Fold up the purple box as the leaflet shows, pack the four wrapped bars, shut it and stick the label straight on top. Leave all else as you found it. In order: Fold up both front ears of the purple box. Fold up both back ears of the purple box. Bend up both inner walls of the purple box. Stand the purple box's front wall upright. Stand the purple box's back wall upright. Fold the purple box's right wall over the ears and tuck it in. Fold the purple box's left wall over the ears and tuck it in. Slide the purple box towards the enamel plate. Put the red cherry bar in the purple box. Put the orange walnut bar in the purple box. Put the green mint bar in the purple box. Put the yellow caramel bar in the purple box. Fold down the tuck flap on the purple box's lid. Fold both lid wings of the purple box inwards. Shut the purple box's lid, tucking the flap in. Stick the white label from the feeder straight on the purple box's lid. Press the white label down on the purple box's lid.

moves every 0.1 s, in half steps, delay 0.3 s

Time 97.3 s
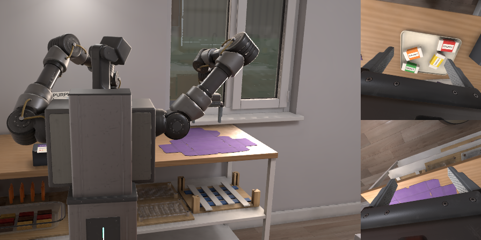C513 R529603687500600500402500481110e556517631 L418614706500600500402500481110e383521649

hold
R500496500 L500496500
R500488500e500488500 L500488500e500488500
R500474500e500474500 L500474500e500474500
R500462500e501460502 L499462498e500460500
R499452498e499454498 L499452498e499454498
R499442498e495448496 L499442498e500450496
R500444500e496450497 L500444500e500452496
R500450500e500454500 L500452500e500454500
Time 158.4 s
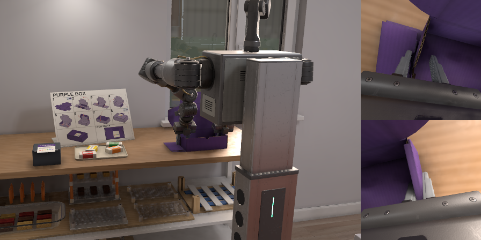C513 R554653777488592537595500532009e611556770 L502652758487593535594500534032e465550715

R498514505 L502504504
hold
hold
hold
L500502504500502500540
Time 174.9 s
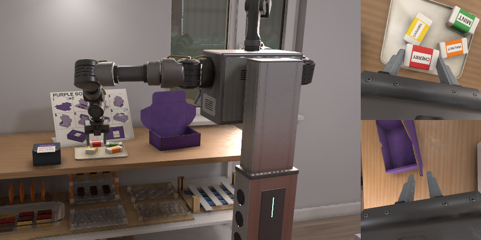C513 R522606802454586477456501590026e595530766 L402638710488590541596500530067e411544627

L620464569500494500500e520480612
L621464571500494500500
L620466569500494500500
L618470570500494500500
L621472571500494500500e568476634
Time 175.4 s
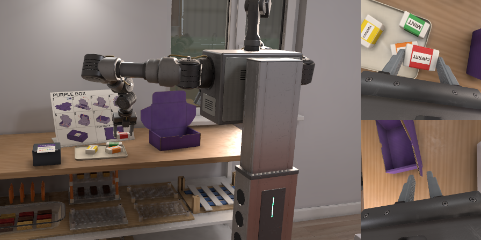C513 R522606802454586477456501590026e595530766 L432632728485590540594500535067e413540650

L621480571500492500500e582478635
L621484571500492500500e593486629
L621494571499494498500e601492618
L623500572499494498500e609500609
L621510571500494500500
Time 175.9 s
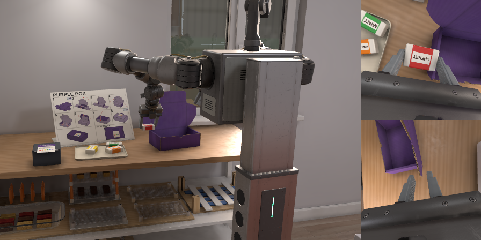C513 R522606802454586476456501590026e595530766 L461625746482590539592500540067e427535682

L621512571502494499500
L621516571
L614516568
L575512541500500500500
L530504518
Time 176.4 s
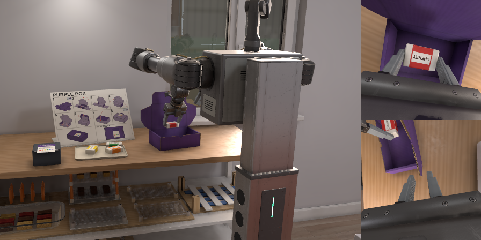C513 R522606802454586476456501590026e595531766 L491627765481590538589500545067e454537709

hold
hold
hold
hold
hold
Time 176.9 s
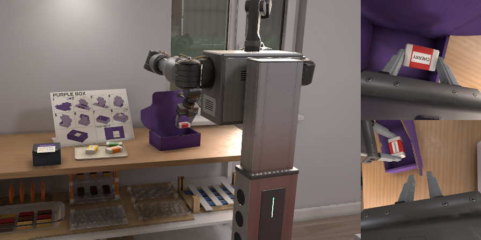C513 R522606802454586476456501590026e595531766 L503629772481590538589500545067e470540717

L501498502
hold
hold
hold
hold
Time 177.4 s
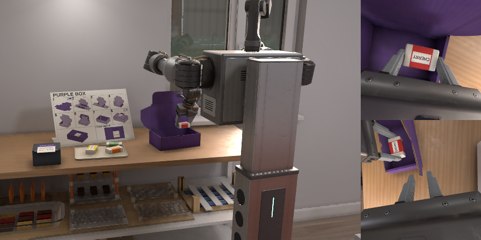C513 R522606802454586476456501590026e595531766 L503629773481590538589500545067e469540717

L491540512
L483580523e513552502
L485598519
L494584510
L500566500
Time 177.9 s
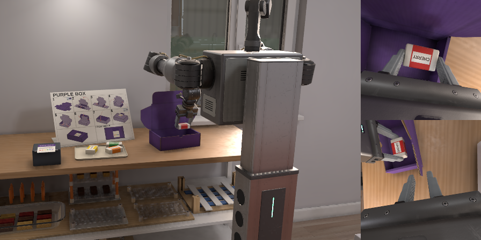C513 R522606802454586477456501590026e595531766 L502633774481590538589500545067e470542717

L502546499
L500526500
L500512500500500500519
hold
hold
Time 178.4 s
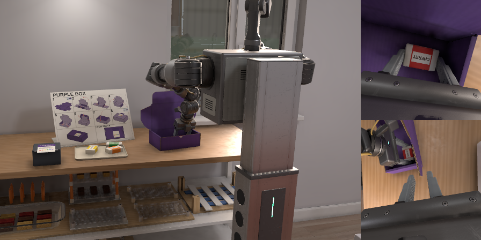C513 R522606802454586476456501590026e595530766 L501651776481590538589500545067e473554717

L502494499
L501482497
L502436495
L497394486
L470386471500498500500
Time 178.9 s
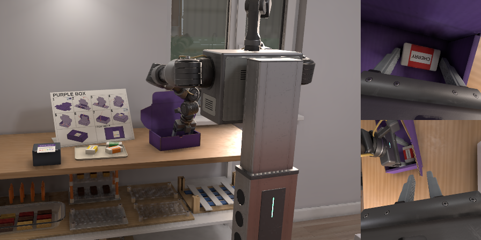C513 R522606802454586476456501590026e595530766 L501651776481590538589500545086e473555717

L435412451500496500500e425430470
L398454437497494499500e402454449
L378486430497492499500e392478436
L368500424497490499500e387492422
L370496425497490499500e395488416
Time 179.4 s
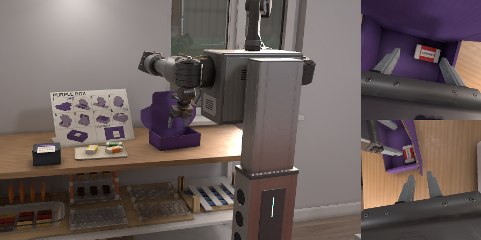C513 R522606802454586476456501590026e595530766 L494629769481590538589499546086e463541714

L372498424497490499500e399492407
L375506425500490500510e407498400
L371514427500490500500
L371524429500488500500
L372530433501488502500
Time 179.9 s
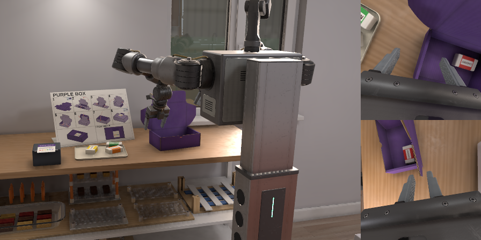C513 R522606802454586476456501590026e595531766 L462629750479591535585500553086e437537695

L374534432501488502500
L373536430501488502500e452518394
L382534437503488501500
L422522458
hold
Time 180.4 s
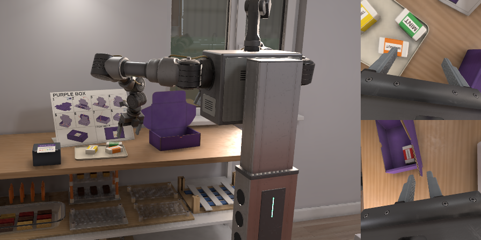C513 R522606802454586476456501590026e595531766 L430636733475591533579500561096e419541667

hold
L504498503
hold
L500514500
L500542500
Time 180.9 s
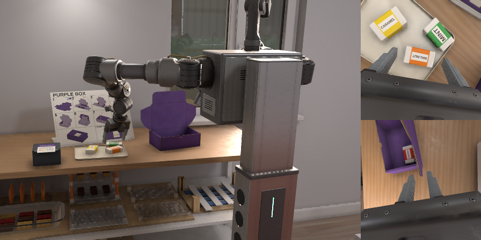C513 R522606802454586476456501590026e595530766 L417639725473590533577499564096e414543654

L502558499
L500556500
L500538500500500500478
L502520499
L502506499500500500471
